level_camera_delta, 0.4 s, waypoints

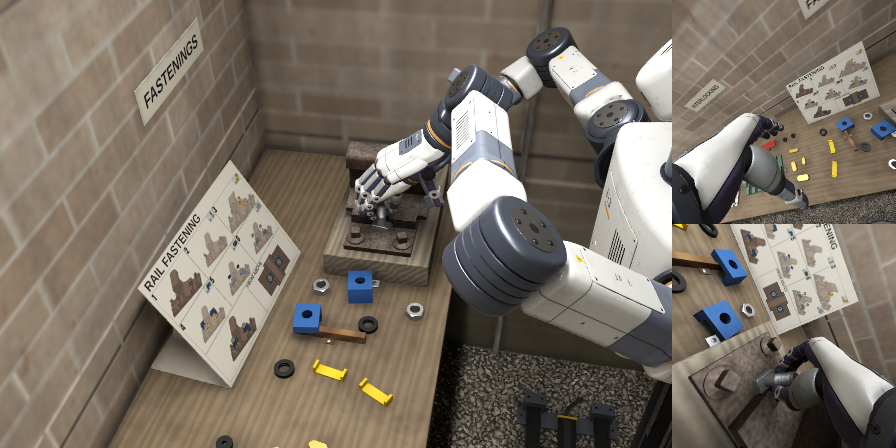R 48 1089 1262, -4 95 31, -99 0 -11, 14, tips 15 33 124, 24 62 125, 6 61 125, -10 43 56, -22 42 51. L 63 720 862, 0 100 0, 100 0 -6, 96, tips 15 12 123, 21 -106 124, 4 -106 125, -13 -107 122, -28 -104 102. Base. Camera 1223, -4 66 75, 100 6 0

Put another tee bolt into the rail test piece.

R505499512500481500486t501515495i498491497m500493497r500500500l500500500 L500500500 B500500500
